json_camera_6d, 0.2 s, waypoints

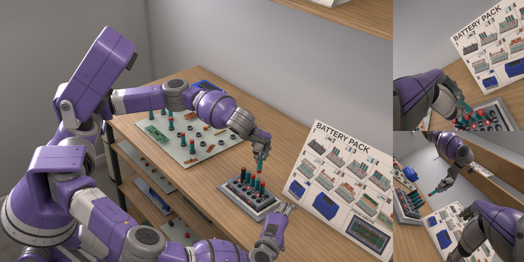R 255 282 1248, 54 24 80, 13 -97 20, 96, tips 15 -12 123, 21 106 124, 4 106 125, -13 107 122. L 219 91 1457, 2 82 57, -66 44 -60, 10, tips 15 -33 124, 24 -58 126, 6 -58 125, -10 -42 56. Base. Camera 1105, -3 -82 -57
{"right": {"position": [0.255, 0.282, 1.248], "rotation": [-0.829, 0.004, 0.560, 0.131, -0.971, 0.201], "gripper": 0.096, "thumb": [0.015, -0.012, 0.123], "index": [0.021, 0.106, 0.124], "middle": [0.004, 0.106, 0.125], "ring": [-0.013, 0.107, 0.122]}, "left": {"position": [0.219, 0.091, 1.457], "rotation": [0.747, 0.365, -0.556, -0.665, 0.440, -0.604], "gripper": 0.010, "thumb": [0.015, -0.033, 0.124], "index": [0.024, -0.058, 0.126], "middle": [0.006, -0.058, 0.125], "ring": [-0.010, -0.042, 0.056]}, "base": [0.000, 0.000, 0.000]}

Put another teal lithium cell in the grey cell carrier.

{"right": {"position": [0.255, 0.282, 1.248], "rotation": [-0.829, 0.004, 0.560, 0.130, -0.971, 0.200], "gripper": 0.096, "thumb": [0.015, -0.012, 0.123], "index": [0.021, 0.106, 0.124], "middle": [0.004, 0.106, 0.125], "ring": [-0.013, 0.107, 0.122]}, "left": {"position": [0.242, 0.134, 1.454], "rotation": [0.745, 0.361, -0.561, -0.667, 0.446, -0.598], "gripper": 0.000, "thumb": [0.016, -0.044, 0.121], "index": [0.023, -0.051, 0.123], "middle": [0.006, -0.053, 0.123], "ring": [-0.010, -0.042, 0.056]}, "base": [0.000, 0.000, 0.000]}
